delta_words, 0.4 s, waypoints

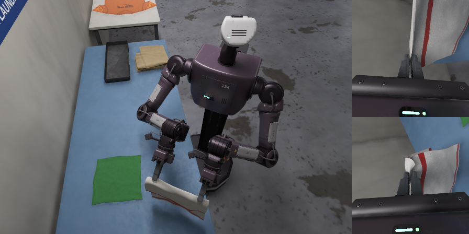R -81 793 294, -31 62 -72, 25 78 57, 4. L 95 792 214, -32 62 -72, 25 78 57, 4. Base. Camera 1105, 0 80 60, 100 0 0

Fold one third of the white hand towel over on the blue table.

R right 0 tipaway 0 close 4 L right 1 away 1 tipaway 0 close 4 B500500500
